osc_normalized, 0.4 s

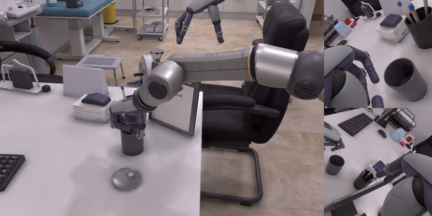R 547 -241 1055, 0 0 -100, 100 0 0, 106, tips 16 -12 136, 28 115 137, 5 116 138, -18 116 134. L 750 -36 837, 8 -5 -100, -82 57 -9, 4, tips 17 -32 113, 25 -70 114, 6 -36 98, -11 -30 88. Camera 627 665 1323, 4 -87 -49, -100 -4 0

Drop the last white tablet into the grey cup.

[0.000, 0.000, 0.000, 0.000, 0.000, 0.000, -1.00, 0.000, 0.000, 0.000, 0.000, 0.000, 0.000, 0.000, 0.000, 0.000, 0.000, 0.000, 0.000, -0.023, 0.372, -0.319, 0.098, 0.153, -0.001, 0.93, 0.000, 0.000, 0.000, 0.000, 0.000, 0.000, 0.000, 0.000, 0.000, 0.000, 0.000, 0.000]
